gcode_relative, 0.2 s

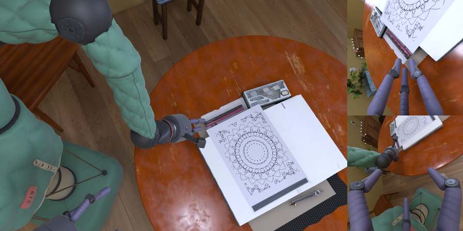R 442 5 1020, 37 65 -66, 78 -61 -16, 102. L 583 333 793, 52 53 -67, 38 -85 -37, 21. Camera 576 40 1650, -9 32 -94, 95 31 2

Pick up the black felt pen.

T2 G91 G1 X2.5 Y1.9 Z-3.3 A0.0 B0.1 C-0.5 S20.7
